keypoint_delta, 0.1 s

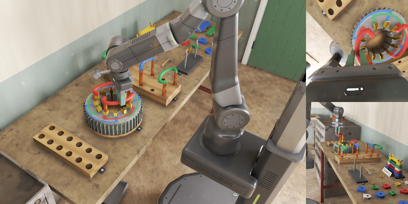R -88 716 788, 0 100 -2, -47 2 88, 15. Base. Camera 891, 3 67 74, 100 -5 0

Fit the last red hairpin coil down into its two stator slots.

R500534500493500513507499487 B500500500
